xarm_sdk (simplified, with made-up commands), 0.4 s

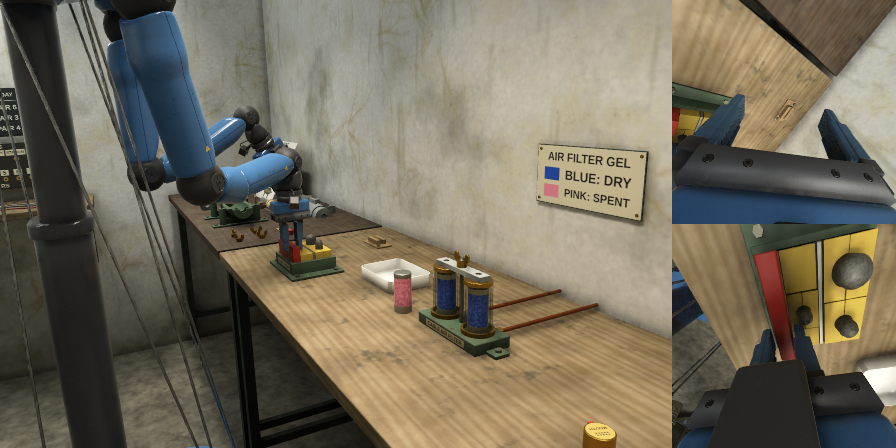R 407 38 79, 0 0 -100, 100 0 0, 27. L 486 279 222, 52 8 -85, 77 39 51, 94. Base. Camera -24 -1248 451, 39 89 -23, 91 -41 -5
right.set_servo_cartesian([407.4, 37.6, 78.6, -179.9, 0.1, 90.2])
right.set_gripper_position(241)
left.set_servo_cartesian([485.9, 278.6, 221.8, 149.3, 8.3, 112.2])
left.set_gripper_position(850)
base.move(0.0, 0.0, 0.0)

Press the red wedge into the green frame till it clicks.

right.set_servo_cartesian([409.0, 34.8, 112.7, -181.0, 0.0, 89.2])
left.set_servo_cartesian([485.8, 278.5, 221.8, 149.2, 8.3, 112.2])
base.move(0.0, 0.2, 0.0)
